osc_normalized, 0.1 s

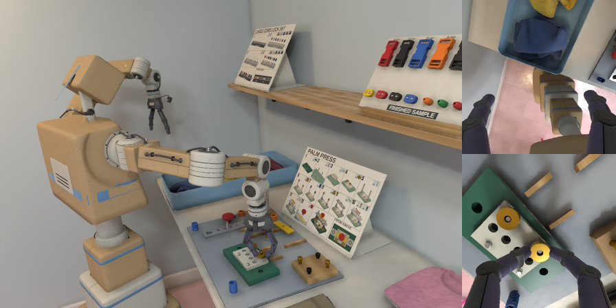R 277 -544 821, 0 0 -100, 47 -88 0, 22, tips 0 -18 146, 0 21 146. L 377 160 1132, 0 0 -100, 0 -100 0, 126, tips 0 75 146, 0 -74 147. Base. Camera -433 -1287 1497, 61 73 -30, 74 -67 -10

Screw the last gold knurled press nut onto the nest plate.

[0.002, -0.002, 0.003, 0.002, 0.002, 0.046, 0.63, 0.000, -0.023, 0.004, 0.000, 0.029, 0.006, 0.000, 0.000, 0.000, 0.000, 0.000, 0.000, -1.00, 0.000, 0.000, 0.000, 0.000, 0.000, 0.000, 0.000, 0.000, 0.000]
